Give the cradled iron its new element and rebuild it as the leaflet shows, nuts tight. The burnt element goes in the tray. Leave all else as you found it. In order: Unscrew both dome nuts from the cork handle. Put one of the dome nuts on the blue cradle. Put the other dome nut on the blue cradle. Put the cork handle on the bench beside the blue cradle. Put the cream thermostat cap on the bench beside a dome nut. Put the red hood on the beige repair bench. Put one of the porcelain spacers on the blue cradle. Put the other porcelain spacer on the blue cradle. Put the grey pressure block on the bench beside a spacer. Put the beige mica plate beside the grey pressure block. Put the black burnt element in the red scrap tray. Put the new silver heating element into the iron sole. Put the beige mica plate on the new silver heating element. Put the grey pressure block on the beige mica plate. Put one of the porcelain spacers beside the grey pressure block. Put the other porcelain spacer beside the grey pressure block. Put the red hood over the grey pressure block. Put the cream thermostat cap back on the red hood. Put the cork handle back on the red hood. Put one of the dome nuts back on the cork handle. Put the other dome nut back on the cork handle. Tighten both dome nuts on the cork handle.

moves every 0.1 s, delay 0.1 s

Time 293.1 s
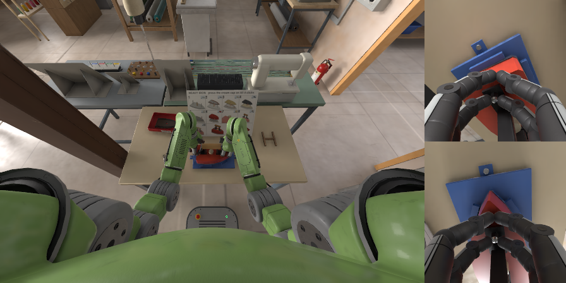C560 R520689339489599503476500403000t518492646i518506646m482510646r482489646e546636264 L479689343510599493557500582000t518507646i518494646m482489645r482511645e457640272 E500560

R500504493499532499500 L503503503501528501500
R500503495499517499500t500499500i500501500m500499500r500503500 L501503501501515500500t500502500i500500499m500502500r500499500
Rt500495500i500506500m500502500r500499500 L500502501t500506500i500494500m500499500r500502500
R501501498t500493501i500509501m500504501r500497501 L499500500t500508501i500491501m500496501r500504501
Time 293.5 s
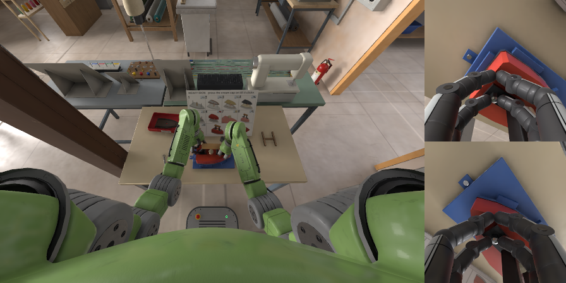C560 R519689337491599507440500420000t518491646i518507646m482511646r482488646e546639260 L480689344507599490582500557000t518508646i518493646m482488646r482511646e458637276 E500560

R502499498499496500500t500494501i500508501m500505501r500496501 L499498499501495501500r500505501
R503498501500479500500m500505501r500496501 L497497496500474501500m500496501
R503498505500461500500 L495497493500453500500r500503501
R502498507500452499500m500501500r500497500e497487517 L495498491500443500500m500499500r500501500
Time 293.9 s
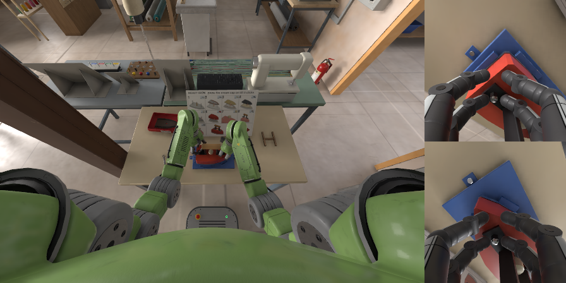C560 R520689337490599504458500409014t518485647i518515647m482516647r482485646e546638259 L479688343509599492565501576014t518515647i518485647m482484646r482515646e457638274 E500560

R500498507500450500500r500499500 L496500489500440500500
R499499507500449500500m500499500 L498500489500439500500m500501500
R498499507501452500500r500501500 L501500489500439500500
R498500506501462500500 L504500490500440500500
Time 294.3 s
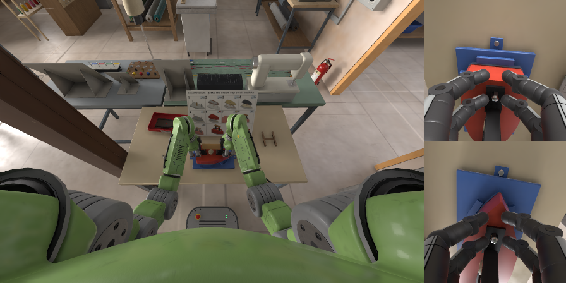C560 R520688340490599496530499404014t518485647i518515647m482516647r482483647e545633267 L478688339512599502483500598014t518515647i518485647m482484646r482516646e455643265 E500560

R499502503500475500500 L506500490500442500500
R500502501500487500500 L505501493499453500500
R500501499 L504502496499468500500
L503502498500484500500
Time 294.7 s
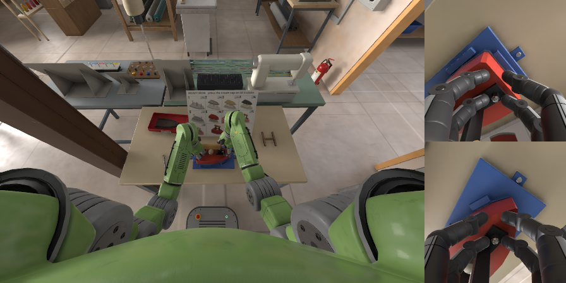C560 R519689342491599493558499419014t518485647i518515647m482515647r482484646e543631272 L479689336507599509420500560014t518515647i518485647m482485647r482516646e455646259 E500560

hold
L500500500500499500500
L500500500
Lm500499501
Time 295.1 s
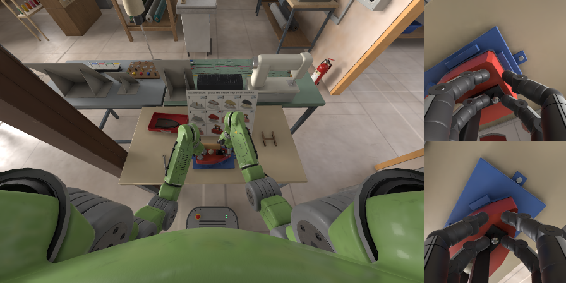C560 R519689342491599493558499419014t518485647i518515647m482515647r482485646e543631272 L480689336506599510415500552014t518515647i518485647m482485646r482516646e455646258 E500560

Rm500501500
L500502500
L500504500t500497500i500503500m500502500r500498500
Lt500494500i500505500m500505500r500496500
Li500505500
Rr500500501 Lt500494500i500505500m500505500r500495500
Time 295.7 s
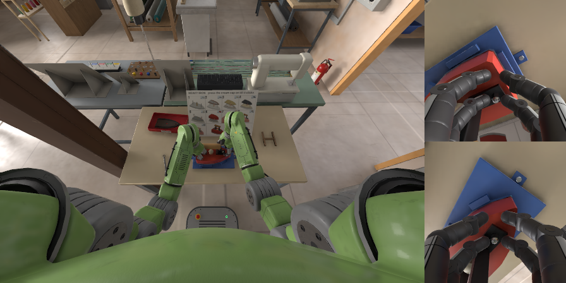C560 R519689342491599493558500419014t518485647i518515647m482515646r482485646e543631272 L480689337507599511415500552007t518511647i518488647m482486647r482516647e455646259 E500560

Lt500494500i500505500m500505500r500494500
Li500505500m500506500
L499505500499504500500i500505500m500506500r500493500
L497505503499525500500m500502499r500493499
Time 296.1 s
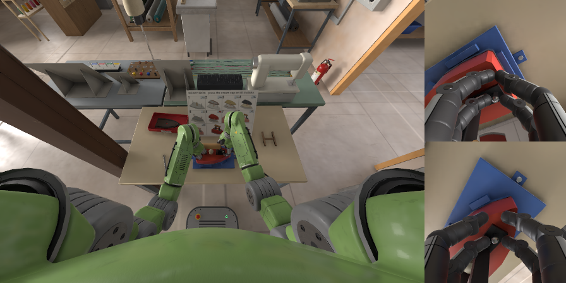C560 R519689342491599493558500419014t518485647i518515647m482516646r482485647e544631272 L480689337507599511415500553000t518506647i518492647m482488647r482514648e455646259 E500560

L495505506499547501500t500498499i500503499m500503499r500497499
Rr500499500 L494505507499559501500t500494497i500507496m500508497r500494497
L495505508499561501500
L497504509500561501500i500507497m500507498
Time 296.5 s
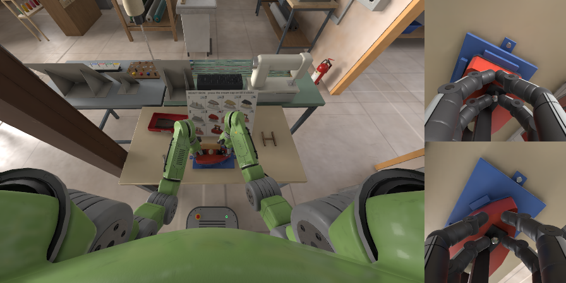C560 R519689342491599493558500419014t518485647i518515647m482516646r482485646e543631272 L478689339512599504467500594000t518505647i518493647m482489646r482511646e455645262 E500560

L498504509500559501500
L498504507500547501500
Rr500499501 L498503505500533501500
L497503503501517501500t500500499i500502498m500503499r500499500
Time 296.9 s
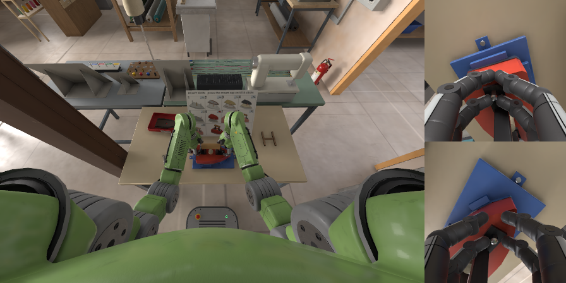C560 R519689342491599493558500419014t518485647i518515647m482516646r482484646e543631272 L479689342512599494540500592000t518505647i518493647m482490646r482509646e456641271 E500560

L497502502501506501500t500506499i500496499m500498500r500503500
L496500501t500511500i500491500m500495501r500506501
L496498501501496501500m500494501r500507501
L496498496500475500500m500495501
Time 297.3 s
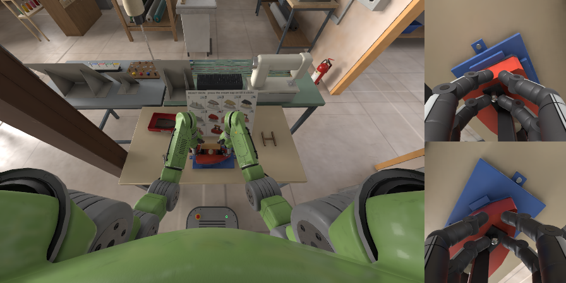C560 R519689342491599493558500419014t518485647i518515647m482516646r482485646e543631272 L478689342510599494548500588009t518513646i518488646m482487646r482513646e456640272 E500560

Rr500497501 L497498491500453500500t500501500i500498500r500502500
Rm500499500 L499498489500442500500m500499500
Rr500496501 L502499488500439500500m500501500
Rr500496501 L504499489500440500500
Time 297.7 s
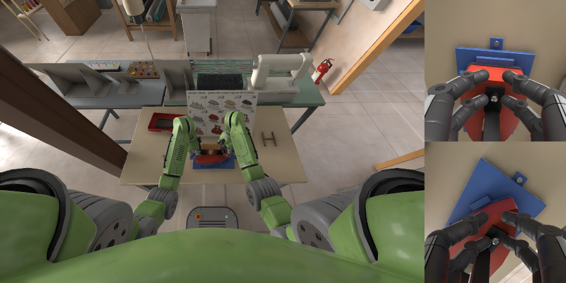C560 R519689342491599493558499419014t518485647i518515647m482516646r482486646e544631271 L478688339512599502482500598015t518516647i518484647m482483647r482516646e455643265 E500560

L505500491500442500500
L505501494500454500500
L504503496500469500500
Rr500496501 L502502498499484500500
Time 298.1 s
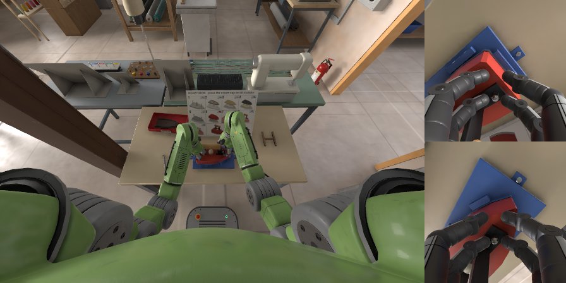C560 R519689342491599493558499419014t518485647i518515647m482515646r482485646e543631271 L480689336507599510420500560015t518516647i518484647m482484647r482516646e455646259 E500560

hold
L500500500500499500500
hold
Rr500497502
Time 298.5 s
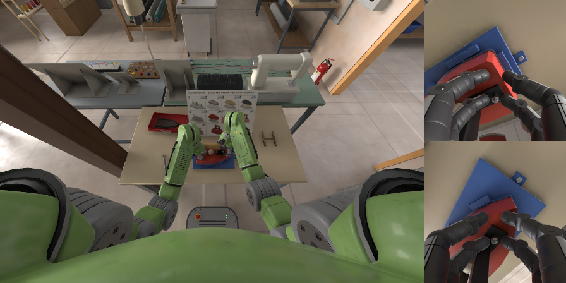C560 R519689342491599493558499419014t518485647i518515647m482515646r482484646e543631272 L480689336506599510415500552015t518516647i518484647m482485647r482516646e455646258 E500560

R500499500t500497500i500503500m500504501r500494502 L500499500500501500500t500503500i500497500m500496500r500503500
R501492499500502500500t500496500i500504500m500505501r500493502 L499493500500503500500m500495500
R502485499500504500500m500504500r500492501 L497485501500506500500i500497500m500495500
R506482498501509500500m500501500r500499499 L495484501500511500500
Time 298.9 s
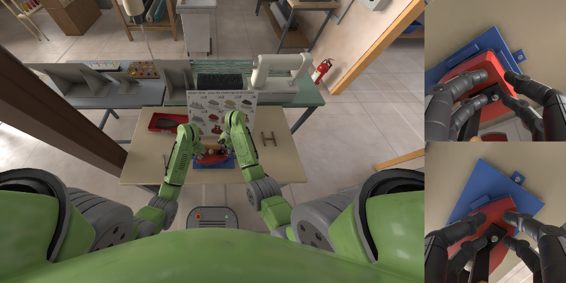C560 R520687342491599493557499418020t518482647i518518647m482519647r482479648e544631271 L480687336507599510416500555020t518518647i518482647m482481647r482518646e455646258 E500560

R509482497500514500500t500498500i500502500m500502500r500500499 L493486500500516500500m500498500
R513482496500516499500t500493500i500507500m500507500r500496499 L492488500500518500500m500501500
R518480497500516499500t500492500i500509500m500509500r500494500 L491489501500518500500t500503500i500497500m500499500r500503500
R527478497500515497500r500494500 L488488501499518501500t500509500i500492500m500493500r500509500
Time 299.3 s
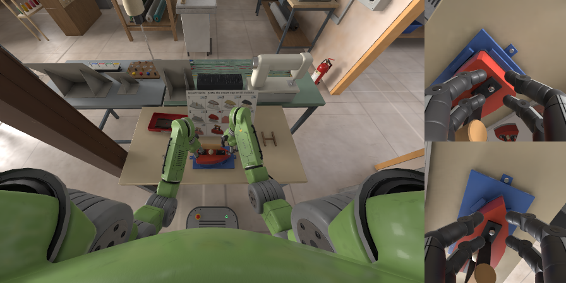C560 R524679341491599496539500408030t518477647i518522647m482523647r482476647e545629269 L477681337509599508431500572022t518519647i518481647m482480647r482519646e455644260 E500560

R535476498500514496500t500497500 L484485502499518502500i500491500r500509500
R538475498501514495500 L478483502499518502500
R539474498501515495500 L473482501499518503500
R539474498500515495500 L471481501499518504500e496479505
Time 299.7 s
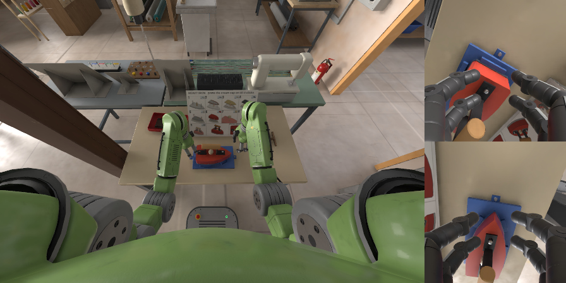C560 R539669340495600499518500402040t518472647i518528647m482528647r482472647e548626266 L468675338509600505453500588039t518527647i518472647m482473647r482527646e454641263 E500560

R537475498500514495500 L471480501499518504500e496473504
R523484498500508496500e503486500 L471480501499518504500e496471503
R508495498 L471480501499518504500e496472503
L470481501499518504500e495471503
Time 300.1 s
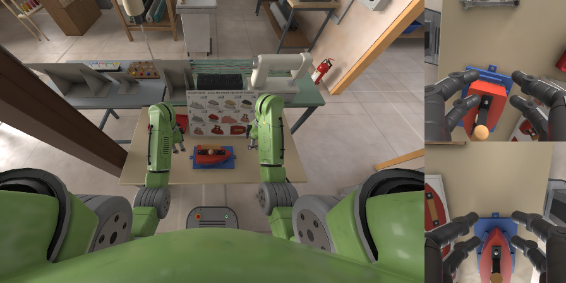C560 R551661340500600500502500400040t518472647i518528647m482528647r482472647e550620266 L456667338504600502478499597040t518528647i518472647m482472647r482528646e452630264 E500560

L472482501499517503500e496474503
L483488500499511502500
hold
L500499499
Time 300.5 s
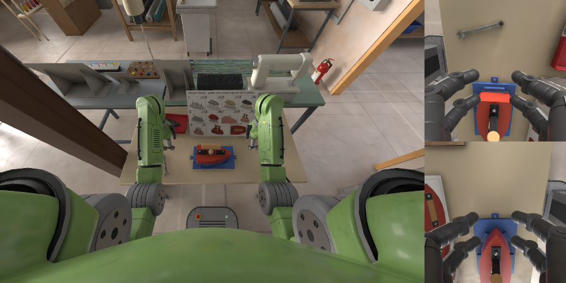C560 R551661340500600500503500400040t518472647i518528647m482528647r482472647e550620266 L447661339501600499498501600040t518528647i518472647m482472647r482528646e450620265 E500560

L501499499501500501500
hold
R500499499
hold
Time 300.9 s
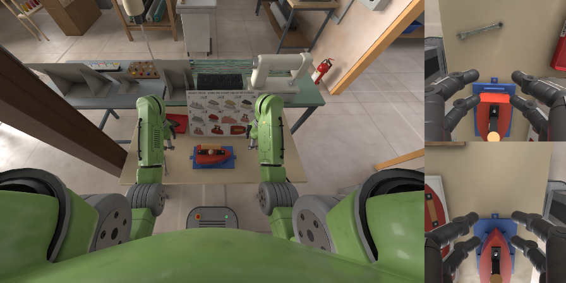C560 R551661340500600500503500400040t518472647i518528647m482528647r482472647e550620266 L447660339500600500498500600040t518528647i518472647m482472647r482528646e450620265 E500560

hold
hold
hold
hold
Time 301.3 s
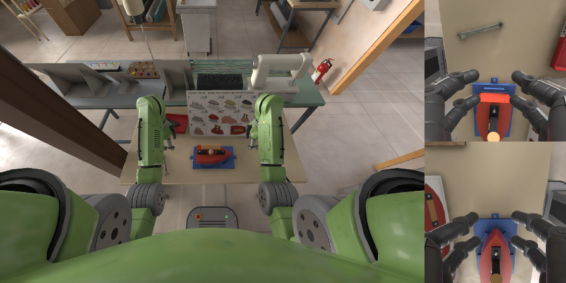C560 R551661340500600500503500400040t518472647i518528647m482528647r482472647e550620266 L447661339500600500498500600040t518528647i518472647m482472647r482528646e450620265 E500560

hold
hold
hold
hold
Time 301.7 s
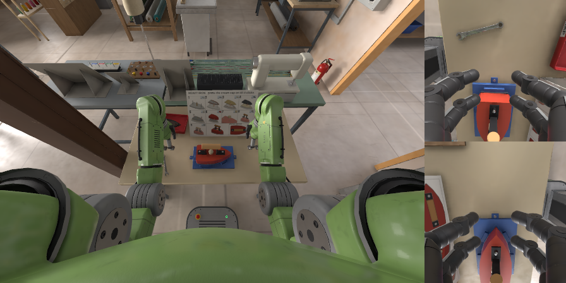C560 R551661340500600500503500400040t518472647i518528647m482528647r482472647e550620266 L447661339500600500498500600040t518528647i518472647m482472647r482528646e450620265 E500560

done
